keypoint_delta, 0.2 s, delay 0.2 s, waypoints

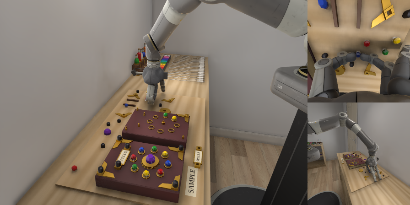R 7 481 915, 0 100 0, 21 0 98, 8, tips 0 -18 158, 30 122 160, 0 13 159, -30 121 160. Base. Camera 502, 1 47 88, 100 -3 0

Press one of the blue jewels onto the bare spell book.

R500453491503500511500500494t500505498i500498502m500493498r500495504 B500500500
